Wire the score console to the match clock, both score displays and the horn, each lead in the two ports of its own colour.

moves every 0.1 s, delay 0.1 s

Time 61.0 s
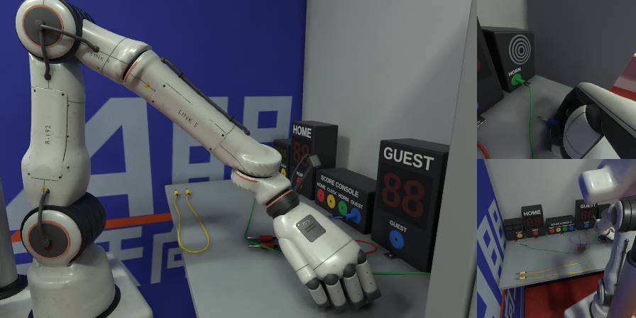C513 R551591373540590518540501408000t525549654i526579656m509562603r486558591l470556583e424477389

R499498500t500507497i501493497m500500495r500500496l501501496
R499496500t500505499i501496499m500500496r500500496
R500493500t500503499i500498499m500500496r500501496l500501497
R500490500m500500496r499501496l500501497
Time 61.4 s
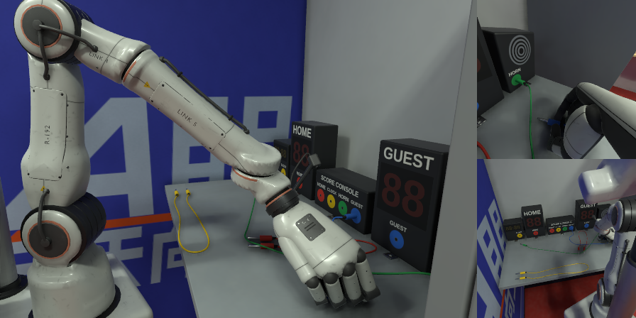C513 R551590373540590518540501408000t524550654i526579657m509562597r486557586l470557578e423477389

R500483501500501500500m500501496l500501497
R500475502501501500500i501496499r499502498
R500463507502501501500t501503499m500501499
R500454511502502502500t501504499i501495498m500501499r500502498l500500499
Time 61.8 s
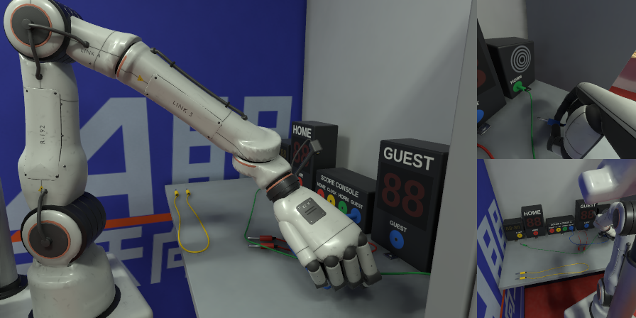C513 R551582374541590518539501408000t524550654i526580657m509563592r486559583l469558575e419476388

R502450519502503502500t501503499i501496498
R503457526503503502500m500501499
R507486532504504502500t501505498i501495497m500500498r500501498l500501499
R512517535505505502500m500500498
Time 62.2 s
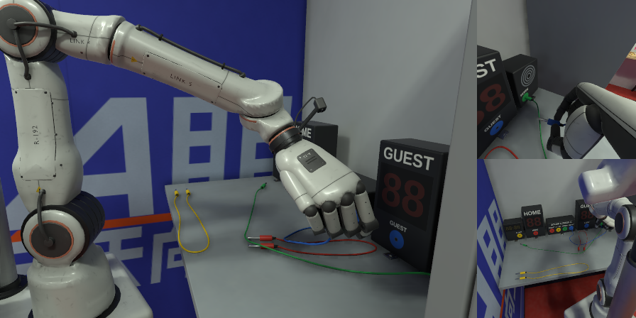C513 R552564381540590519535505406000t525550654i527579657m509564591r486560581l469558574e413476388

R516539531505505503500t501506498i501494497
R517542523505504502500t501507497i501493497l501500499
R518536516505504501500
R518524511504504501500t501508497i501492496
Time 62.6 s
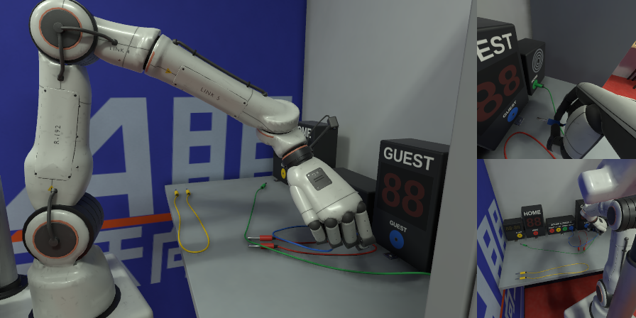C513 R559578395538590523527513405000t525550654i527579657m509564589r486561580l469559572e427477391

R514511506503502501500
R508503503
R503499501
Rt501505498i501495498
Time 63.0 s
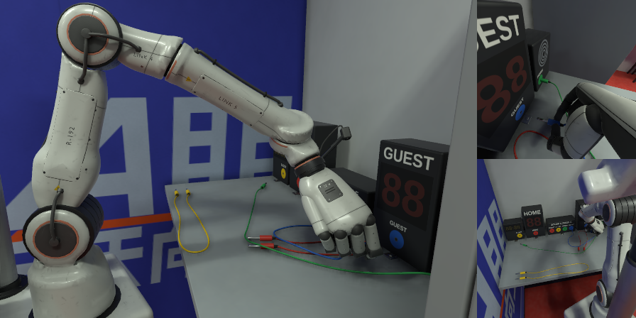C513 R564583397537589525524517404000t525550654i526579657m509564589r486561580l469559572e436479393

Rt501503499i501497499
Ri500496498m500500501r499500501l501500501
R501499500m500500502l501499502
R508499502500501499500r500499502
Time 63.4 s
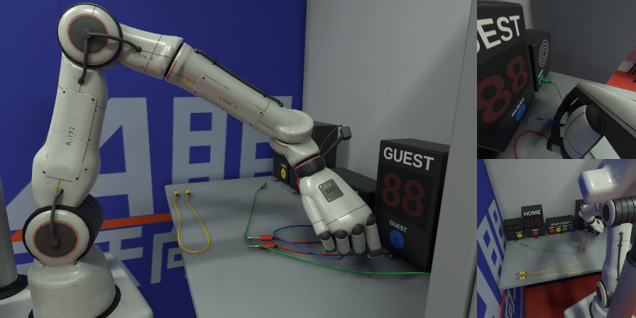C513 R564583397538589525524517404000t525550655i526579657m509564590r486561580l469559573e436479393

R516498504499501499500
R520499506
R518499506500500499500
R513499505t501504498i501496498m500500501
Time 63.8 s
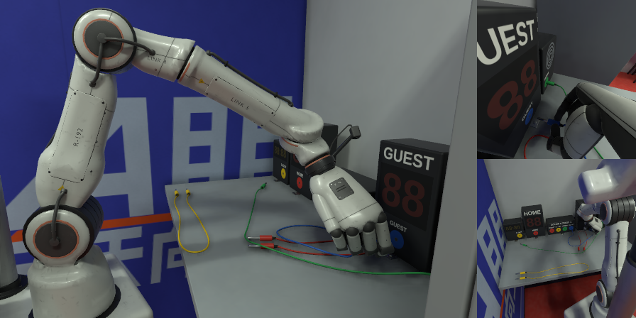C513 R570582399538589524523516404000t525550655i526579657m509563591r486560582l469558574e442480394

R509499503t501505498i501495497r500501499
R506499502t501504499i501496498
R505499501t500504499
Rr499500500
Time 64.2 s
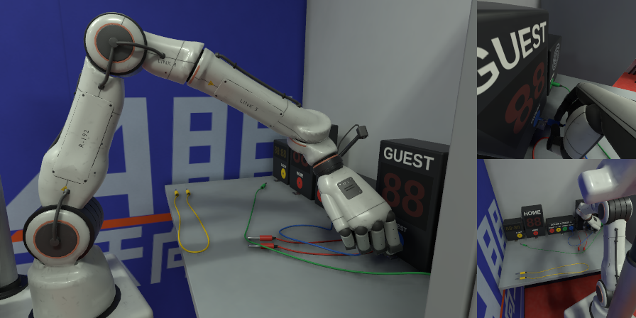C513 R575582401539589524523516404000t525550655i526579657m509563592r486560581l469558574e446482395

R500499500
hold
hold
R501500501500500499500t501507497i501494497m500499501r500499501l501500501
R503500502500500498500t502511495i502490494r500500501
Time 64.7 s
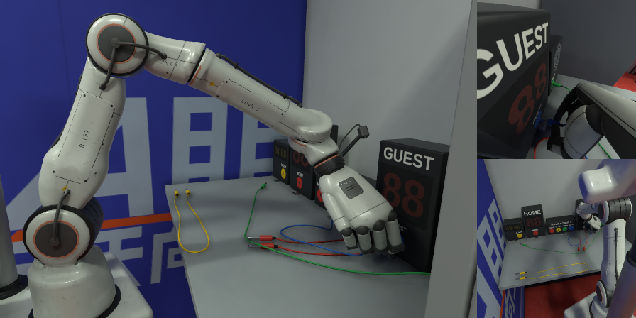C513 R576582401539589524523516404000t525550655i526579657m509563592r485560582l469558574e446482395

R504500502501500498500t502512494i502488493m500500499r500501499l500500499
R503499501501501498500t502512495m500501498r500501498l500501498
R503499501500501498500i502488494m500501497r500501497
R504499502500500497500t503514494i503486493
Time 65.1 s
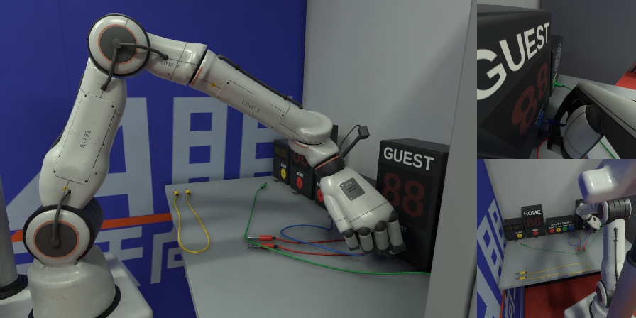C513 R578583402542588525523516404000t524551654i526578656m509563591r486561581l469559574e447482396

R505499502501500497500t503517492i503483491
R507499503501500497500t504519491i504481489
R509498504501500497500t505521489i501479486
R509499505501500497500t506524488i499476484l500500499
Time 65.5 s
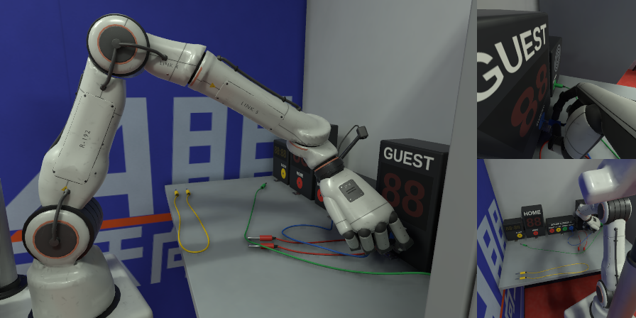C513 R579582402545586525523516404000t522552654i532578658m509564589r486561580l469559573e447482396

R508500503500500498500t507525486
R509499503
R512499504
R515499505t506524487i505475484
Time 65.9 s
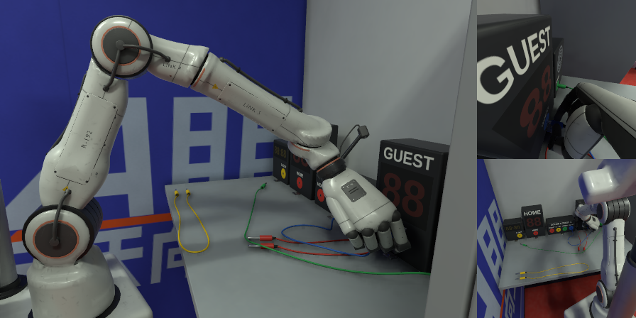C513 R581582403547584525523516404000t522552654i526579657m509564589r486561579l468559572e448483396

R514499505
R513499505
R512499504
R509500503
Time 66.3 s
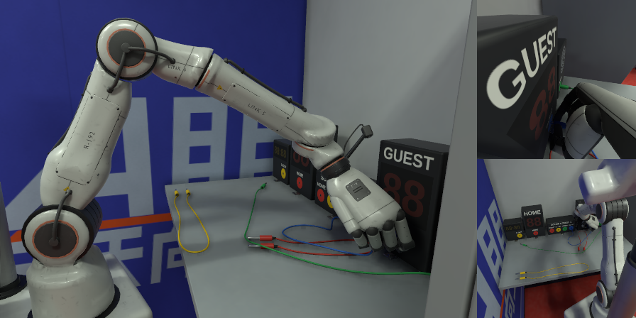C513 R584582404548584525523516404000t519552654i526579658m509564589r486561579l468559572e451484397

hold
hold
R503500502
R500500501
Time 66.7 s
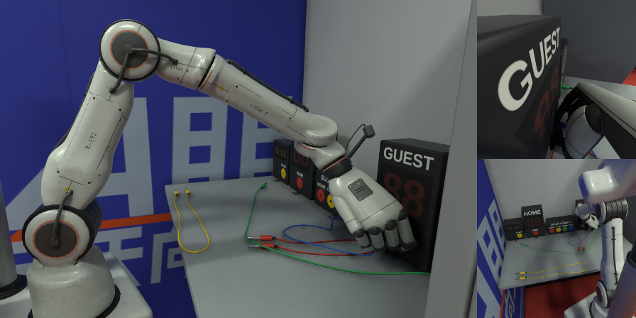C513 R585582404548584525523516404000t520552654i526579658m509564589r486561579l468559572e451484397

R498500500
R496500499
hold
hold
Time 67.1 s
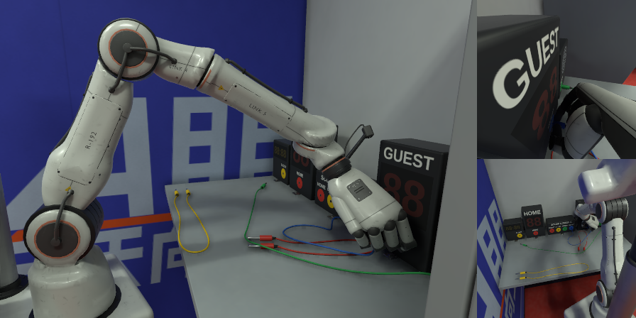C513 R585582404548584525523516404000t521552654i526578658m509564589r486561579l468559572e450484397

hold
Rt505519490i504481488
R497500499t501507497i501493496
R496500499t500499500i501500500
Ri500501500
Rt500498500i500502500
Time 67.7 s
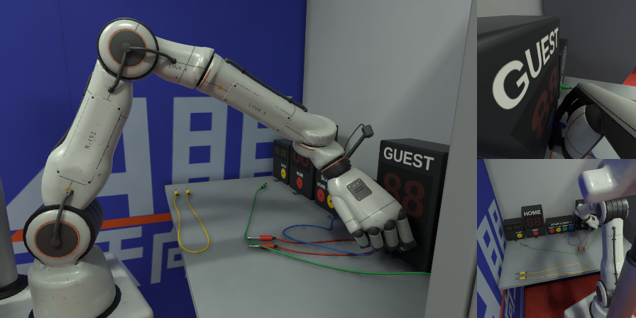C513 R584582404548584525523516404000t521551654i526579658m509564589r486561579l468559572e450484397

Rt500497500i500502500
Rt500494500i499507499m500499502r500499502l500499502
R495500498t502492500i499510499m500499508
R491501497t502496500m500499508r500497508l501498507
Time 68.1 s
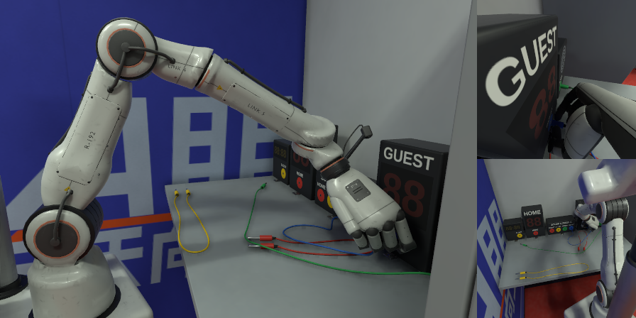C513 R584582404548584525523516404004t521547654i526583658m509563590r486561580l468559572e450484397

R490501496t502500500i499502499m500500509r500498506l501499504
R490500497m499500508l502498507
R490501497r500500503l501499506
R490501497i500499500
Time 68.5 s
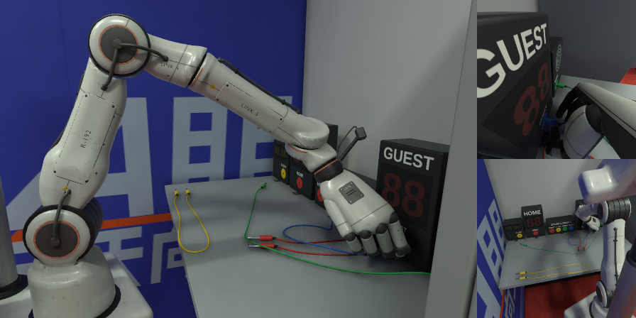C513 R580583402548584525523516404010t524544654i525590656m509562602r486558587l469556579e447482396

R491501496500499500500m500500502r500500503
R491500496r500500503l501500501
Rr500500503l501500501
Rr500500503
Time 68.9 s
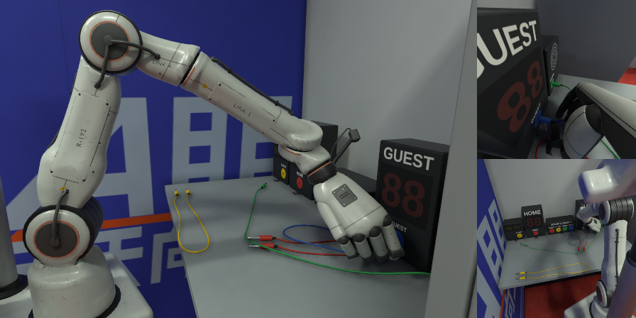C513 R576584401548584526524516404010t524544654i525589657m509562605r486558591l470556584e444481395

R499500500r500499502
hold
R500499500t500502500i500497500
R504499502t501503499i501496499m500500499r500500499l500500499
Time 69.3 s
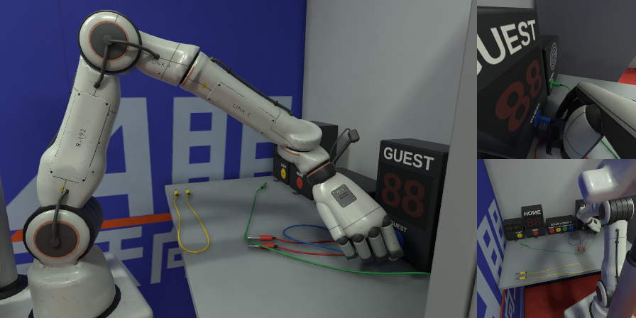C513 R576584401547584526524516404009t524545654i525589657m509562605r486557594l470556584e443481395

R507500503t500501500i500498500m500500501r500501500l500499500
R506500503t500503500i500495500r500500501
R503499501t500503501r500500501l501500501
Rt500503500i500495500
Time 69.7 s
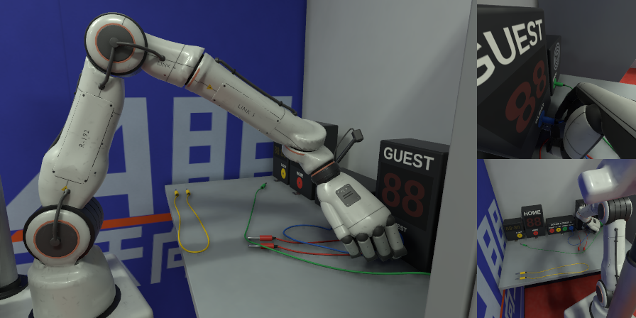C513 R578584402547584526524516404006t524547654i525586657m509561605r486557594l470555584e446482396

Rt500503500i501495500
R500499500t500503500i501495500
Rt500499500i500494500
Ri500494500
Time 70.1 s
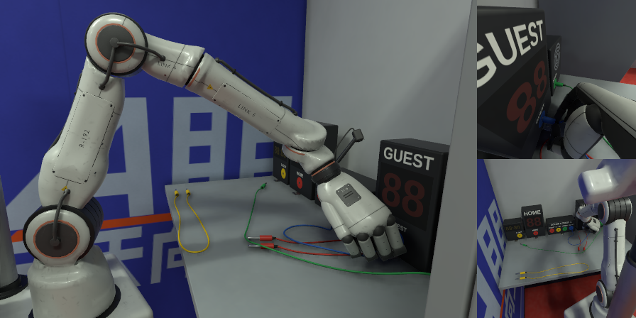C513 R579584402547584526524516404000t524550655i526580657m509561605r486557594l470555585e446482396

R500499500t502509496i502491495m500500498r500500498l500500498
R501499501t503520491i504483489m500500496r500500496l500500496
R502499502t504527486i505477483m500500495r500500496l501500496
R504499502500500500500i505478485m500500495r500500496l501501496
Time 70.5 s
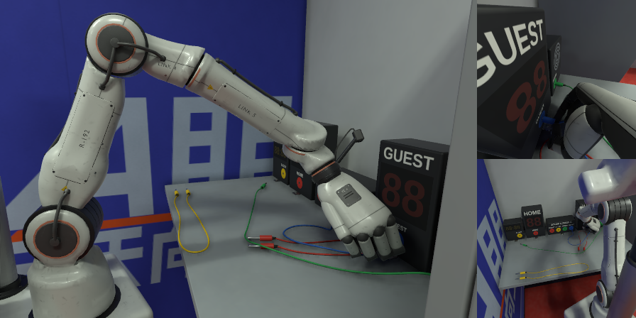C513 R579584402547584526524516404000t524552654i526576656m509561603r486557592l470556583e446482396

R506498503t504523488m500500495r500500496l501501496
R508498505m500500496r500500496
R509498506m500500496r500501496l500501497
R510498506m500500496r500501496l500501497
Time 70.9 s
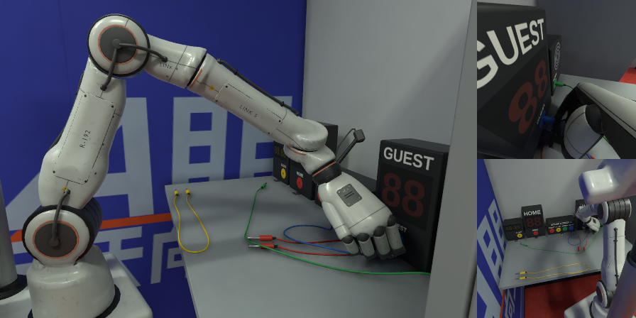C513 R579584402547584525523516404000t523555653i526576655m509562597r486557587l470557578e447482396

R511498506m500500496r500501496l500501497
Rm500501496r499501496l500501497
hold
Rm500502498r499502498l500501498
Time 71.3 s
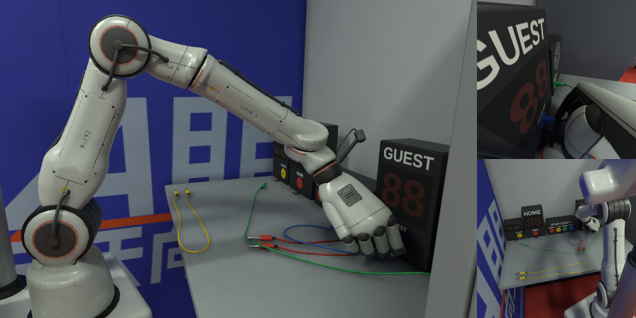C513 R579584402548584525522516404000t523555652i526577655m509562591r486558581l470558574e448483396

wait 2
R507497504m500500499r500502499
R503497501
R500498500
R497498499
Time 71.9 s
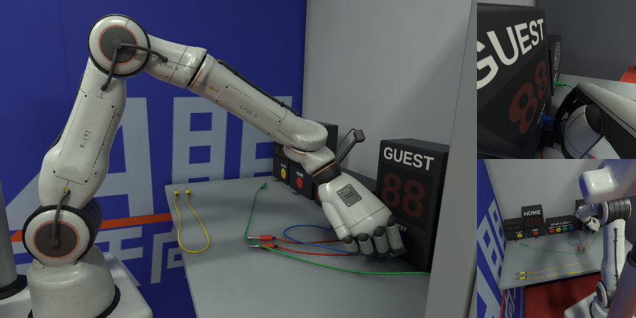C513 R579584402548584525523516404000t523555653i526576655m509564589r486561580l469559572e447482396

hold
R498498499
hold
hold
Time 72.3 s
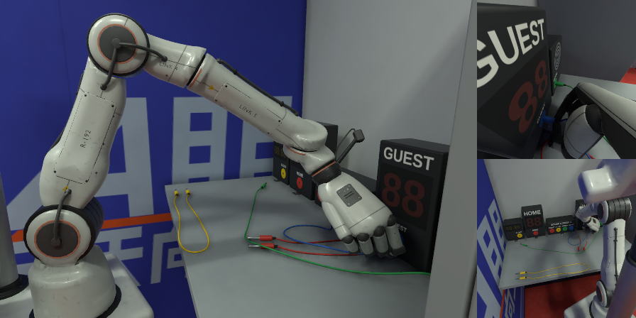C513 R579584402547584526524516404000t524555653i526576655m509564589r486561579l469559572e446482396

R499498499t503520489i504481488m500500501r500500501l500500501
R500498499t502507496i502494495m500501505r500497504l501498505
R499497499t501492501i499509500m500499512r500499507l501497510
R497496499t501487503i498515501m500499509r500498507l501498506
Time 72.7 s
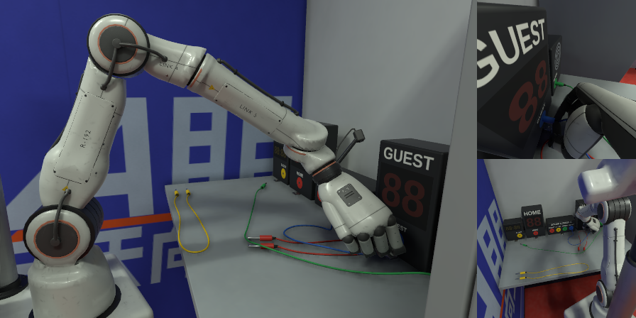C513 R579584402547584526524516404000t524555653i527576656m509564591r486560581l469558574e447482396

R495494498t500486503i497515502m499500506r500499505
R492492498t499493500i498508501m499500503r500500503l500500502
R487486499499498500500i500501500m500500503r500500503
R481480504499495501500t500501499i500499500m500500503r500500503l500500502
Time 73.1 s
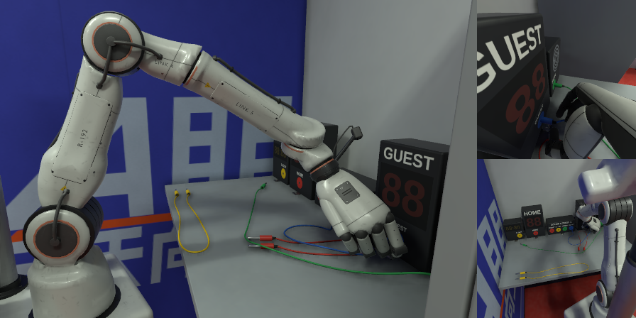C513 R577582402547584526524516404015t524541656i524592657m509563601r486558589l469556581e444481395

R475474518498492501500m500500503r500500503l501500502
R471473532498491501500r500499502l501500502
R472476545498490500500m500499502r500499502
R475481554498490501500l500499501
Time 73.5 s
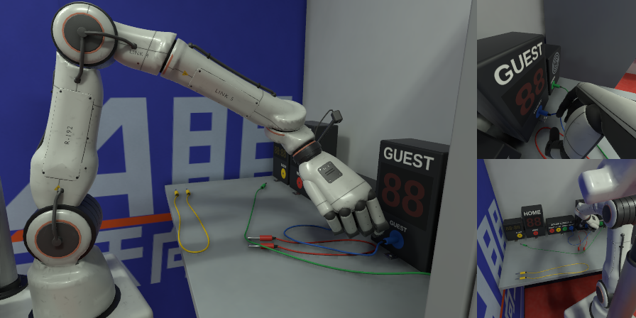C513 R567572409544585528533513407014t524542655i524592657m509562604r486558593l470556584e432478393

R477487558498490501500
R478491559498491501500
R477493560499491501500
R476495559499491501500
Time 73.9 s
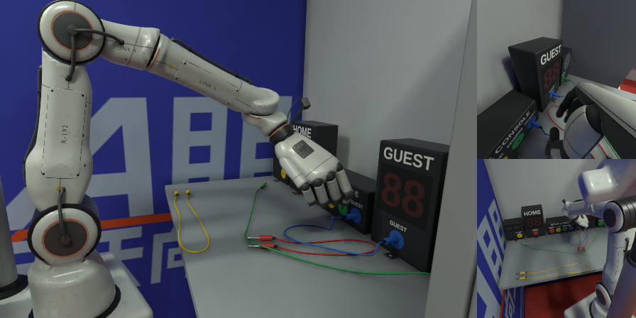C513 R557566433540586530546510411013t524542655i524592657m509562605r486557594l469555585e426477394

R475497558499491500500
R474499559499491500500
R473501558499491501500
R471503557499490501500
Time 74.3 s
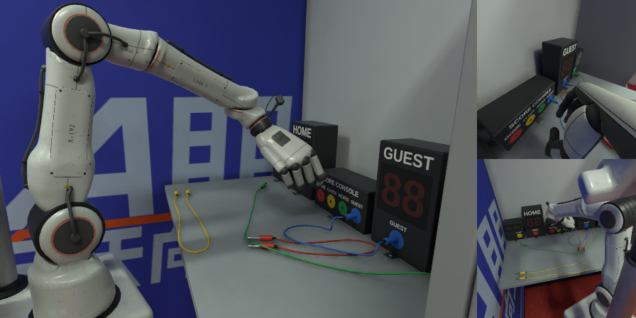C513 R546564458537587532556507417013t524542655i524592657m509562605r486557594l469555585e426478398

R470505556499491500500
R469507556499491500500
R469510556499491500500
R470512555499490500500
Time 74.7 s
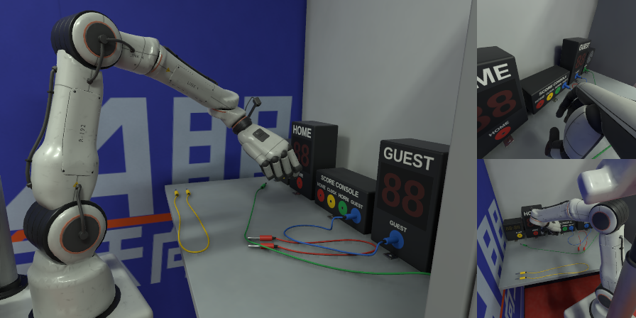C513 R533566483533588533566504425013t524542655i524592657m509562605r486557594l469555585e428479405

R472516554499490500500
R475520553499490500500
R482524548499490500500
R491526540499491500500
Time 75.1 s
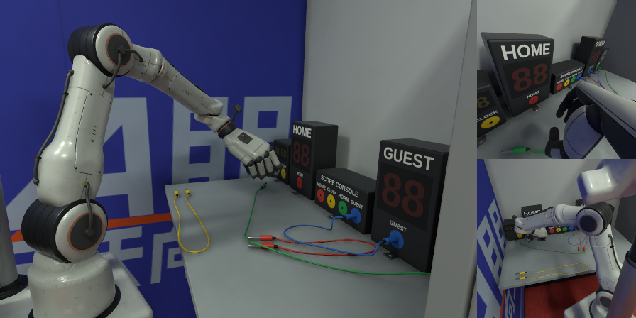C513 R522572503529589535574502433013t524542655i524592657m509562605r486557594l469555585e430482417

R498522527500493500500
R502516516501495500500
R502507506
R501502501
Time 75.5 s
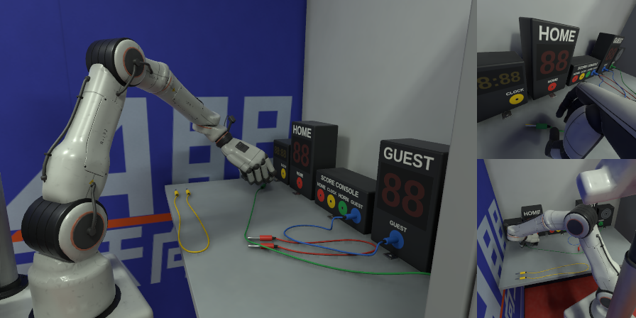C513 R519582519526590535581500441013t524542655i524592657m509562605r486557594l469555585e433487426

hold
hold
hold
hold
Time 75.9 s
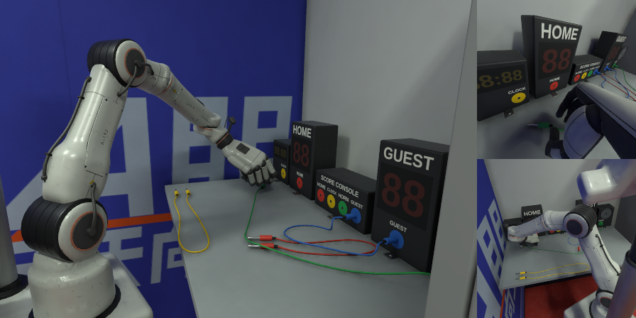C513 R519583520525590536582500442013t524542655i524592657m509562605r486557594l469555585e433487426

R500499498
hold
R501498498
hold
hold
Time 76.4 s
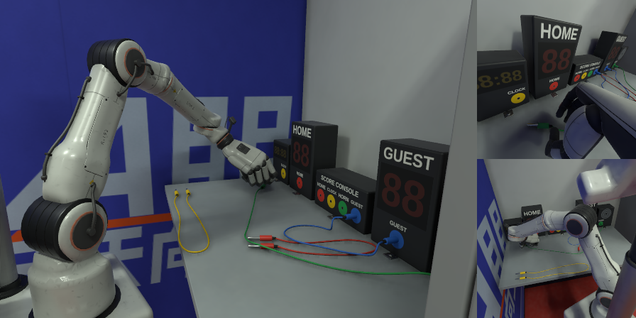C513 R519583520525590537582501442013t524542655i524592657m509562605r486557594l469555585e433487426

hold
R505505505500499500500
R510510511
R509512511500499500500
R504509507500499499500
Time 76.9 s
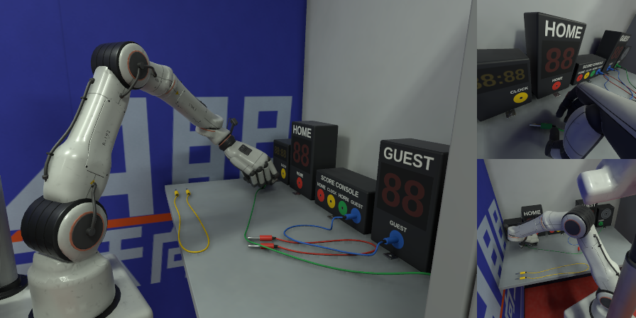C513 R522585522525590537582501443013t524542655i524592657m509562605r486557594l469555585e435489429

R501506503
R500505501t500502500i500497500
R500503500t500505500i501495500
R500502499i501494500
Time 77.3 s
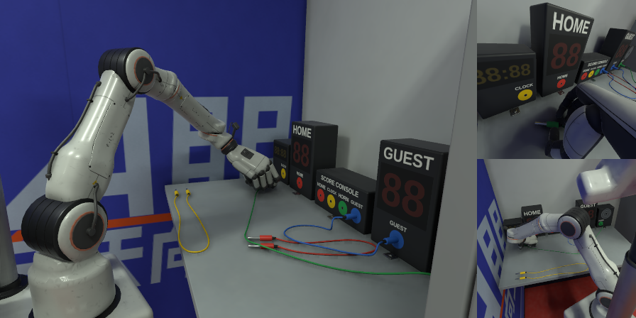C513 R523589525525590537583500444013t524542655i524591657m509562605r486557594l469555585e436491432

R500502499i501494500
R500502499t500502500i500494500
R500501499t500502500i500494500
Rt500503500i501494500
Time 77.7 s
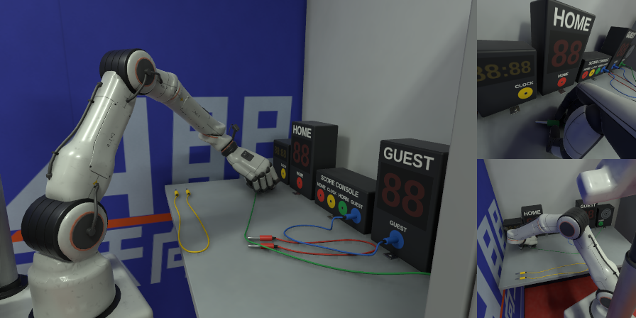C513 R523590525525590537583500444005t524547655i526585657m509562605r486557594l469555585e437491433

Rt500504500i501494500
Rt500500499i500499499
Rt500502498i500497497m500500498r500500499l501501499
Rt501505497i501494496m500499495r500500496l501501496
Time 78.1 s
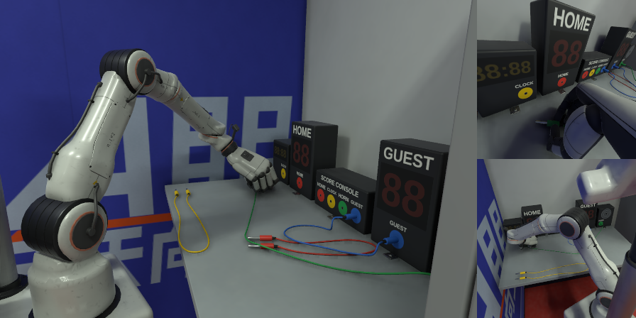C513 R523591525525590537583500444001t525549655i526580658m509561605r486557594l469555585e437491433

R500497499t501507497i501493496
R500494498t501506498i501495498m500500495r500500496l501501496
R500492498t500505498i501497499m500500495r500500496l501501496
R500490498t500504499r500500496
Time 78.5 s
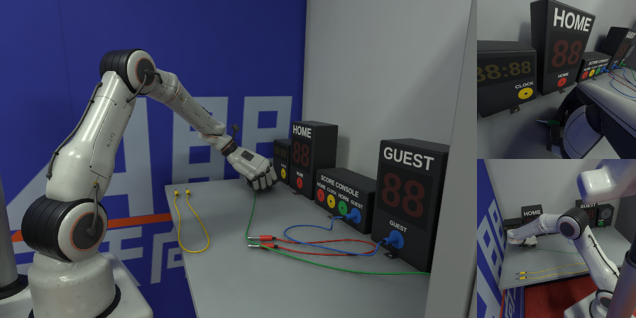C513 R523590525525590537583500444000t525549654i526578656m509561601r486557590l470556581e436491432

R500483497500501500500i500497499m500500496r500501496l500501497
R499474493500503501500m500501497r499501497l500501497
R499465483500504501500m500501497r499501497
R499460472501505500500m500502498r499502498
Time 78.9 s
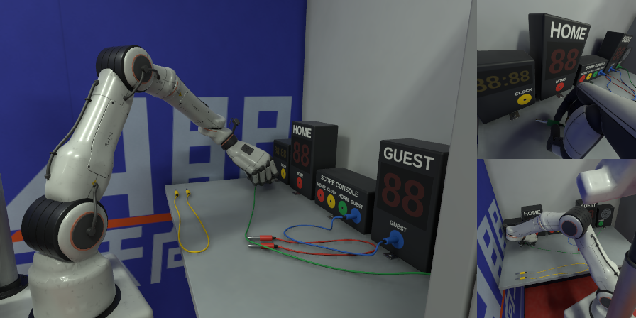C513 R523583524525590536582500442000t525549655i526579657m509561594r486558584l470558576e435489430

R500463461501506501500l500500499
R500470453500507501500t500505498i501496498m500501498r500502498
R501477447500508501500i501495498r500502498l500501498
R502483444500509501500t500506497m500500498r500501498
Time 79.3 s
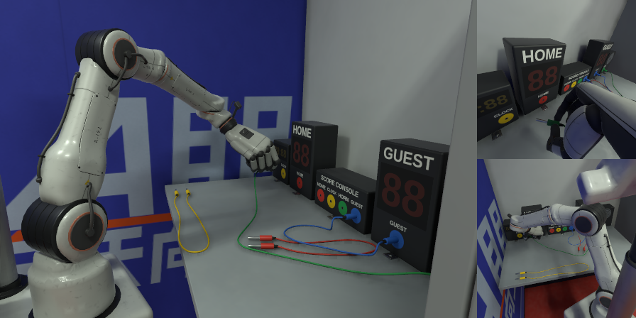C513 R523568509528589535577502436001t525549655i526579657m509563592r486560582l469558575e430482417

R503490443500509502500t500507497i501494497
R504496443500510501500t500508497i501493497m500501498r500501499
R506501441500511501500
R508506443500511501500t500508497i501492497
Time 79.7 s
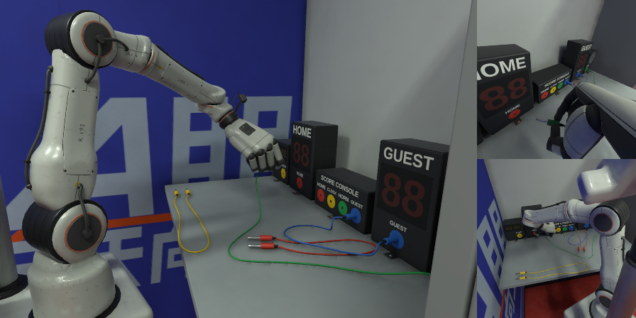C513 R524563488530590533569504428000t525549654i526579657m509563590r486560580l469559573e425478402

R510511445500512502500r499500499l500500499
R513516447500513502500
R517521449500514501500
R522524453500515501500
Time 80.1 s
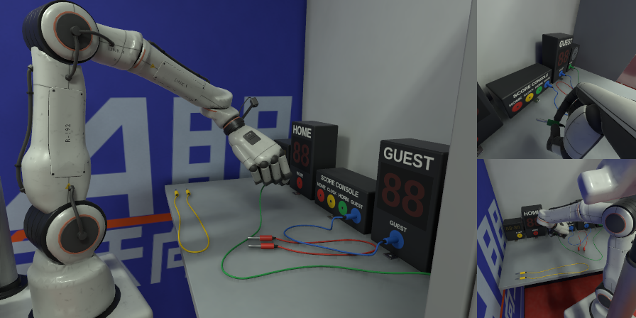C513 R528567461534590529554507416000t525550655i526578657m509564589r485561579l468559572e421477395

R529526462501516501500
R533526473501516501500
R533522485500514501500
R529515496500512500500
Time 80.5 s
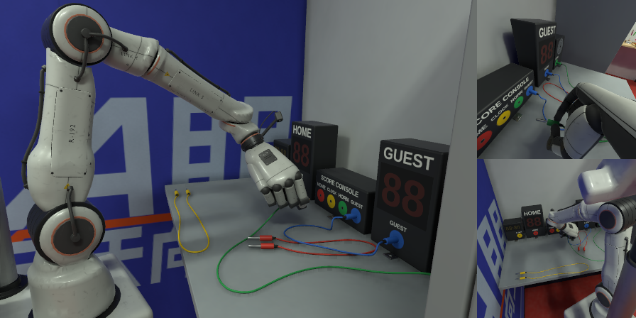C513 R540578444537590524535510407000t525550655i526578657m509564589r485561579l468559572e428478399

R519507502
R510502502500502499500
R504499500
Rt500506497i501495497
